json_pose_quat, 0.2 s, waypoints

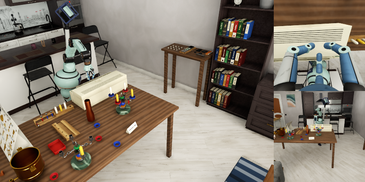R 297 -529 306, 0 -1 -100, -99 -16 0, 30, tips 0 -23 146, 20 11 146, -20 11 146. Base. Camera 713 -2386 1230, 3 85 -52, 100 -6 -6
{"arm": {"position": [0.297, -0.529, 0.306], "rotation": [0.005, 0.760, -0.650, 0.004], "gripper": 0.030, "thumb": [0.000, -0.023, 0.146], "index": [0.020, 0.011, 0.146], "middle": [-0.020, 0.011, 0.146]}, "base": [0.000, 0.000, 0.000]}

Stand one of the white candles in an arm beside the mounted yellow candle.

{"arm": {"position": [0.276, -0.537, 0.296], "rotation": [0.005, 0.758, -0.652, 0.004]}}
